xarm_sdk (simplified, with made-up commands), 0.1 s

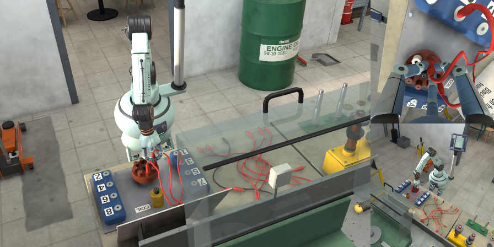R 378 -99 129, 4 9 -100, 100 -9 3, 9, tips 0 -16 146, 9 6 144, -9 6 143. Base. Camera 1617 -423 1280, -74 29 -60, 38 92 -3
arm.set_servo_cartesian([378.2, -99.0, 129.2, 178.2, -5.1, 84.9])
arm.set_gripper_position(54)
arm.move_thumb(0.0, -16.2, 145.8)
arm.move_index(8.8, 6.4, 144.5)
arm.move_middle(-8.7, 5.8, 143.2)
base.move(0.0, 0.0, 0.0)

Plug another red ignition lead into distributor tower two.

arm.set_servo_cartesian([378.1, -99.1, 115.7, 178.3, -5.1, 84.9])
arm.set_gripper_position(0)
arm.move_thumb(0.0, 4.8, 134.3)
arm.move_index(-13.7, -8.1, 127.5)
arm.move_middle(10.8, -6.7, 129.2)
